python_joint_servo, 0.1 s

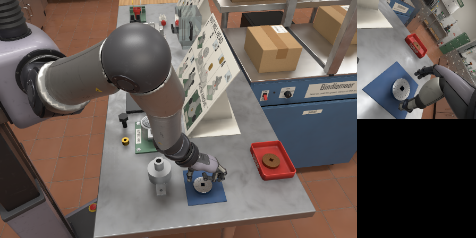R joints 160 49 -36 138 8 41 -38, 323 -355 855, -2 -1 -100, 85 -52 -1, 70, tips 12 -2 105, 20 80 106, 5 81 105, -8 34 55. Torso joints 780. Base. Camera 7 -676 1491, 43 60 -68, 81 -59 -1
arm.servo_j([2.786, 0.858, -0.620, 2.416, 0.144, 0.715, -0.666])
arm.gripper.move(0.070)
arm.move_thumb(0.012, -0.002, 0.105)
arm.move_index(0.020, 0.080, 0.106)
arm.move_middle(0.005, 0.081, 0.105)
arm.move_ring(-0.008, 0.034, 0.055)
torso.move(0.780)
base.move(0.000, 0.000, 0.000)

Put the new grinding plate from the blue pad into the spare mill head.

arm.servo_j([2.789, 0.862, -0.617, 2.432, 0.136, 0.736, -0.652])
arm.move_index(0.020, 0.080, 0.105)
